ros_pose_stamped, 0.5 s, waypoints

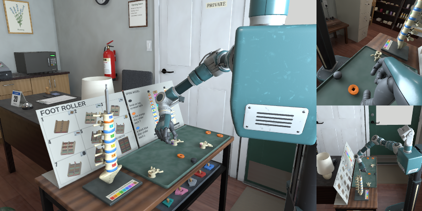R 358 -386 75, -43 8 -90, 15 99 2, 24, tips 16 20 106, 17 73 107, 6 43 74, -10 40 66, -21 39 60. Base. Camera 105 553 522, 31 -91 -27, -95 -33 -1
pose: {position: {x: 0.3576, y: -0.3860, z: 0.0749}, orientation: {x: -0.073, y: -0.972, z: -0.026, w: 0.222}}
gripper: {position: 0.0235}
thumb: {thumb_x: 0.0162, thumb_y: 0.0199, thumb_z: 0.1061}
index: {index_x: 0.0166, index_y: 0.0735, index_z: 0.1071}
middle: {middle_x: 0.0061, middle_y: 0.0435, middle_z: 0.0740}
ring: {ring_x: -0.0098, ring_y: 0.0403, ring_z: 0.0661}
little: {little_x: -0.0214, little_y: 0.0389, little_z: 0.0600}
base: {forward: 0.0000, left: 0.0000, turn_left: 0.000}

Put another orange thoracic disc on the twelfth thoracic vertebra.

pose: {position: {x: 0.3466, y: -0.4033, z: 0.0584}, orientation: {x: -0.059, y: -0.974, z: -0.020, w: 0.220}}
gripper: {position: 0.0238}
thumb: {thumb_x: 0.0162, thumb_y: 0.0197, thumb_z: 0.1062}
index: {index_x: 0.0166, index_y: 0.0736, index_z: 0.1072}
middle: {middle_x: 0.0061, middle_y: 0.0435, middle_z: 0.0742}
ring: {ring_x: -0.0098, ring_y: 0.0403, ring_z: 0.0653}
little: {little_x: -0.0212, little_y: 0.0389, little_z: 0.0600}
base: {forward: 0.0001, left: 0.0001, turn_left: 0.000}
